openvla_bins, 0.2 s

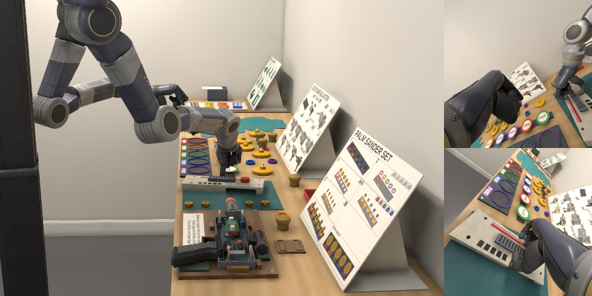R 6 85 1823, -1 96 29, 11 -29 95, 19, tips 17 23 106, 17 70 108, 6 44 74, -10 40 66, -21 39 59. L -127 -123 1887, 64 73 24, -77 62 14, 0, tips 21 -44 80, 17 -48 125, 6 -44 74, -10 -40 66, -22 -39 59. Base. Camera 614, 1 -96 -27

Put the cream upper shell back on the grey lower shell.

129 142 132 128 130 129 50 128 128 128 128 128 128 128 128 128 128 128 128 128 128 128 128 128 128 128 128 128 0 128 128 128 128 128 128 128 128 128 128 128 128 128 128 128 128 128 128
